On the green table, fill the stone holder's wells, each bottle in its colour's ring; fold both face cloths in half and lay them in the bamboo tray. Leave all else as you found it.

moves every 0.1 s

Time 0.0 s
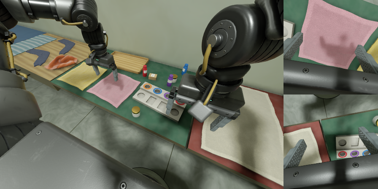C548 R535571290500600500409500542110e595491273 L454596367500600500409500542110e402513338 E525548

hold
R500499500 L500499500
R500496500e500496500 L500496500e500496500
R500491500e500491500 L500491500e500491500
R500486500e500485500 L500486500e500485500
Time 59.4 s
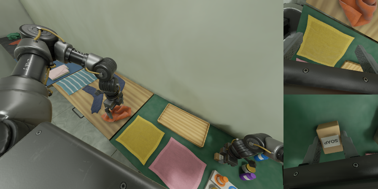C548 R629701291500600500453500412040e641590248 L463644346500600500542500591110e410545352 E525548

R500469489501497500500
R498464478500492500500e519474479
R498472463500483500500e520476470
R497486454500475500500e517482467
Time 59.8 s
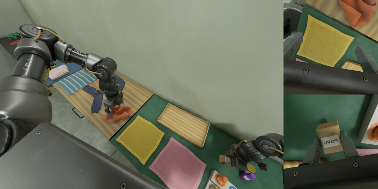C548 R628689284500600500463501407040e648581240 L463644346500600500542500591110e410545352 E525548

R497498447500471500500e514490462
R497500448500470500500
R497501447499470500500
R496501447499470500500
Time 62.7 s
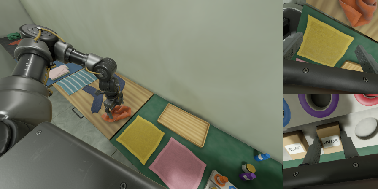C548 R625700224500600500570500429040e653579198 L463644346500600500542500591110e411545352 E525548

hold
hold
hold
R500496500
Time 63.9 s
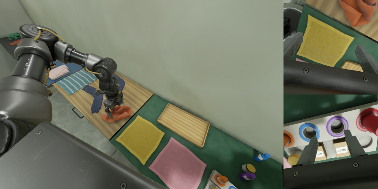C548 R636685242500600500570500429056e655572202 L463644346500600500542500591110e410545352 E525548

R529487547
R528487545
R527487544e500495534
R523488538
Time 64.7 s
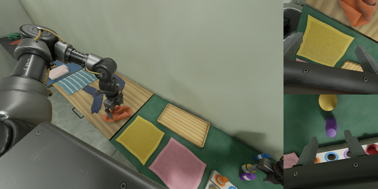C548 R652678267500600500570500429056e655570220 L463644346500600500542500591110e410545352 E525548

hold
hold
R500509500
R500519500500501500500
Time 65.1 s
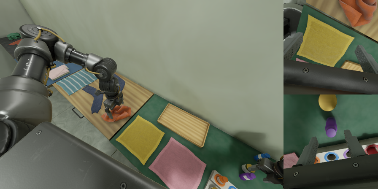C548 R652679268500600500570500429056e655570220 L463644346500600500542500591110e411545352 E525548

R500530499
R500536499
R500534499
R499525500
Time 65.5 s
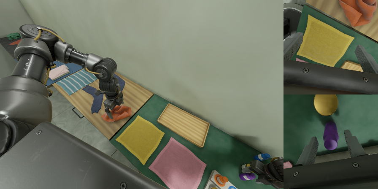C548 R652691267500600500570500428056e653578224 L463644346500600500542500591110e410545352 E525548

R500513500
hold
R500500500
hold
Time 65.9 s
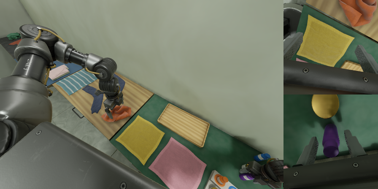C548 R652695267500600500570500428056e652580225 L463644346500600500542500591110e410545352 E525548

R500500500
R500500500500500500473
hold
hold
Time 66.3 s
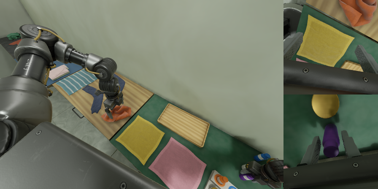C548 R652695267500600500570500428037e652580225 L463644346500600500542500591110e410545352 E525548

hold
hold
R500500500500500500496
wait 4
R500492500
R499483497
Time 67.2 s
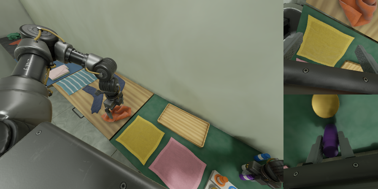C548 R652694267500600500570500429030e652580225 L463644346500600500542500591110e410545352 E525548

R493475485
R486473470
R480477457
R477485449e505483456
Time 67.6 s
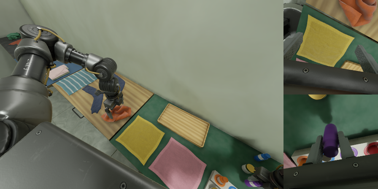C548 R647684257501600500570500428030e655573212 L463644346500600500542500591110e410545352 E525548

R475491447
R477493452
R483500465
R491507479
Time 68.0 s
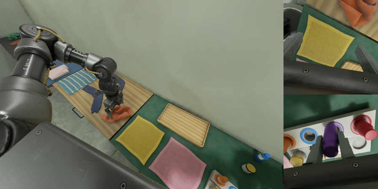C548 R639681239500600500570500428030e655569198 L463643346500600500542500591110e410544352 E525548

R496507492
R499503498
hold
R500500500
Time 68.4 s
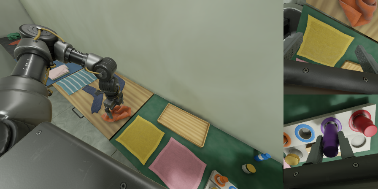C548 R638683237500600500570500428030e655569197 L463643346500600500542500591110e410544352 E525548

hold
R500502500
R500507500
R500512500
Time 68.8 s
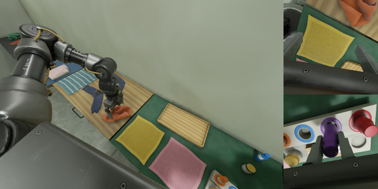C548 R638684237500600500570500428030e655570197 L463643346500600500542500591110e410544352 E525548

R501517500
R500518500
R500518500
R500513500
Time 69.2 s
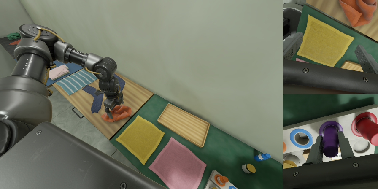C548 R638691237500600500570500428030e655574200 L463643346500600500542500591110e410544352 E525548

R500507500
hold
hold
hold
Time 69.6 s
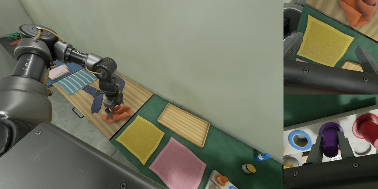C548 R638693237500600500570500428030e655575201 L463643346500600500542500591110e411544352 E525548

R500501499500500500524
hold
hold
hold
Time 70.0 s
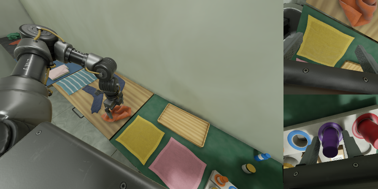C548 R638693237500600500570500428054e655575201 L463643346500600500542500591110e410544352 E525548

R500500500
hold
R500499500
R500492500
R501483501
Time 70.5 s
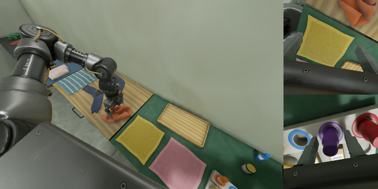C548 R638691237500600500570500428054e655574200 L463643346500600500542500591110e410544352 E525548

R504469505
R509459511
R521463522502500497500
R532475533505500494500
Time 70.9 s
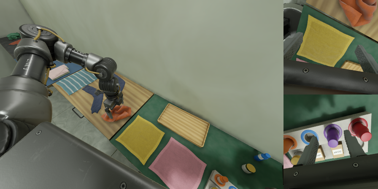C548 R644678243503600503570500428054e656568197 L463643346500600500542500591110e411544352 E525548

R539489541507500492500e502496515
R541497544508500492500e502499519
R542501545508499492500
R542501544508499492500
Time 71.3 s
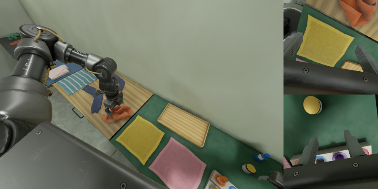C548 R660676260513598513570500429054e656567203 L463644346500600500542500591110e410545352 E525548

R543500544508500491500
R542500544509500491500
R542501544509500491500
R542501543508500492500
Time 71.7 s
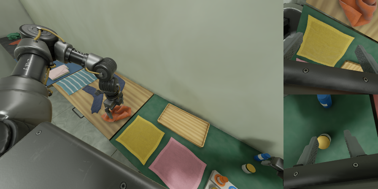C548 R677677277524594524570500429054e656570212 L463644346500600500542500591110e410545352 E525548

R541500543508500492500e497508530
R538500540508500492500
R530499531506500493500
R520500520504500495500
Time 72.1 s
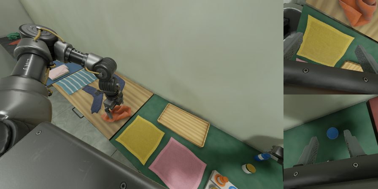C548 R690676291532589531570500429054e654574222 L463643346500600500542500591110e410544352 E525548

R509499510
R503500503
hold
hold
hold
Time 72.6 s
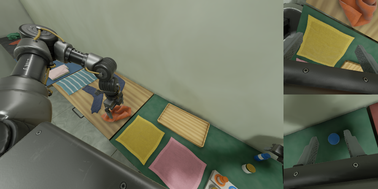C548 R692676293534588533570500429054e654574224 L463643346500600500542500591110e410544352 E525548

R501509500
R501518499
R501530499
R500536500
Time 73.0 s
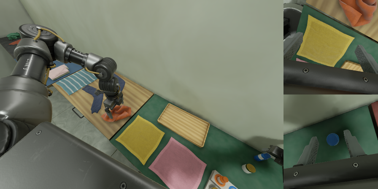C548 R692682293534588533570500429054e652579226 L463643346500600500542500591110e410544352 E525548

R500534500
R500525500501500500500
R500513500
hold
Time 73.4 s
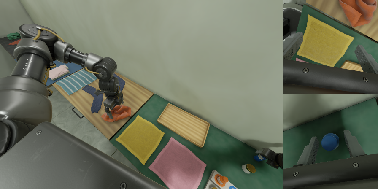C548 R692693292533588533570500429054e649587230 L463643346500600500542500591110e410544352 E525548

hold
hold
hold
R500500500500500500474
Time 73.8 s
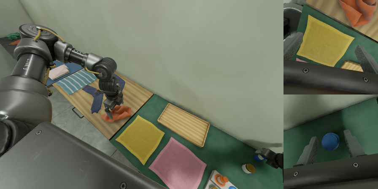C548 R692693293534588533570500429054e649587230 L463643346500600500542500591110e410544352 E525548

hold
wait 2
R500500500500500500495
hold
hold
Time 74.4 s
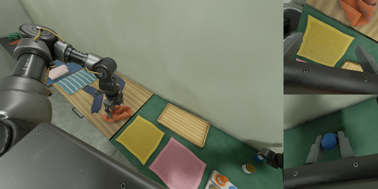C548 R692693293534588533570500429030e649587230 L463643346500600500542500591110e410544352 E525548

hold
R500492500
R499481499
R493466495
R484459489
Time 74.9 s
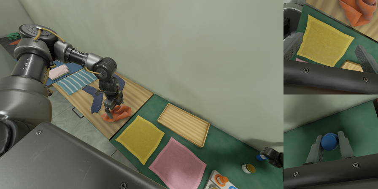C548 R691687292534588533570500429030e651582226 L463643346500600500542500591110e410544352 E525548

R469466481
R457481473
R450494469e505487469
R449500468e502493474
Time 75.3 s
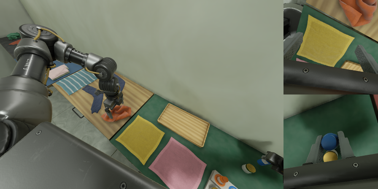C548 R676677283534588533570500429030e655573213 L463643346500600500542500591110e411544352 E525548

R448502469
R447503467
R448502467
R448502467
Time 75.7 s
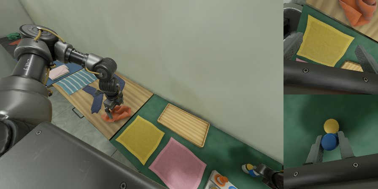C548 R656678270534588533570500429030e655573203 L463644346500600500542500591110e410545352 E525548

R449502468
R449502468
R450502469
R453504471e496513494
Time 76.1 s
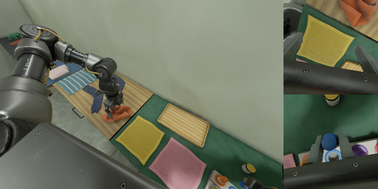C548 R636679257534588533570500429030e654576198 L463644346500600500542500591110e410545352 E525548

R466507479
R480511487
R493509495500500500500
hold
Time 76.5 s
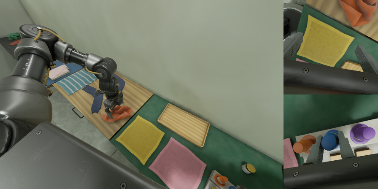C548 R626682251534588533570500429030e653581198 L463644346500600500542500591110e411545352 E525548

hold
hold
hold
R499504500
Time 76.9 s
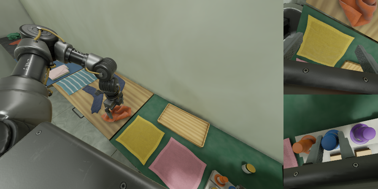C548 R626682251534588533570500429030e653581198 L463644346500600500542500591110e411545352 E525548

R499509500
R499515500
R500518500
R500519500
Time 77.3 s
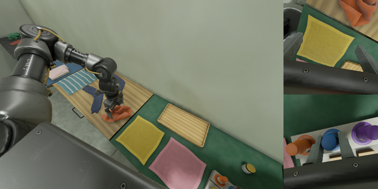C548 R626689251534588533570500429030e651585199 L463644346500600500542500591110e410545352 E525548

R500516500
R500510500
hold
hold
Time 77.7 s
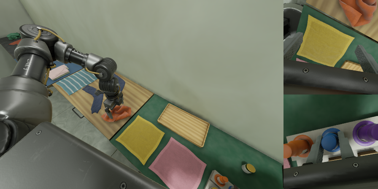C548 R626692251534588533570500429030e651588201 L463644346500600500542500591110e411545352 E525548

hold
R500501500500500500537
hold
hold
hold
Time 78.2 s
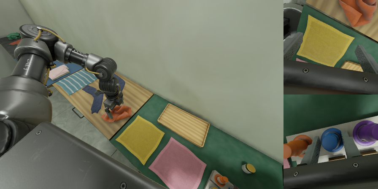C548 R626692251534588533570500429052e651588201 L463644346500600500542500591110e410545352 E525548

R500500500
hold
R500499500
R500493500
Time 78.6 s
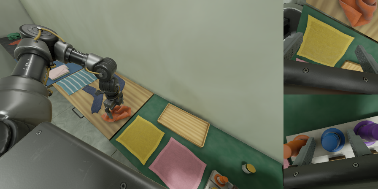C548 R626692251534588533570500429067e651588201 L463644346500600500542500591110e410545352 E525548

R501485501
R507475506499500502500
R515471512498500503500e510469500
R527480519494500506500e510470513
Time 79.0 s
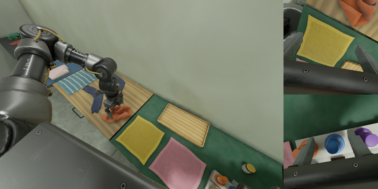C548 R630683255531589532570501429067e653581200 L463644346500600500542500591110e411545352 E525548

R536496524490500509500e508478525
R542507527488500511500e506484531
R543509527488501512500e502491535
R543509527488501512500
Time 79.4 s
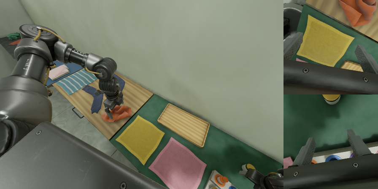C548 R645685264517597518570501429067e655574210 L463644346500600500542500591110e410544352 E525548

R541509527488501511500
R539509526488500511500
R535508526490500510500
R527505520492500508500
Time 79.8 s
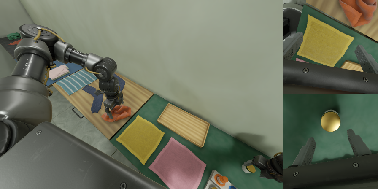C548 R660688275503600503570500429067e653575226 L463644346500600500542500591110e410544352 E525548

R518503513495500505500
R509501505
hold
hold
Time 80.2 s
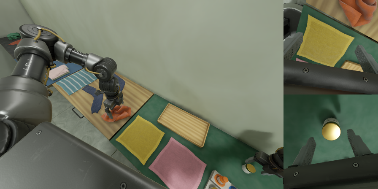C548 R664689277500600500570500429067e651577234 L463644346500600500542500591110e410545352 E525548

hold
hold
R501505501
R501511500
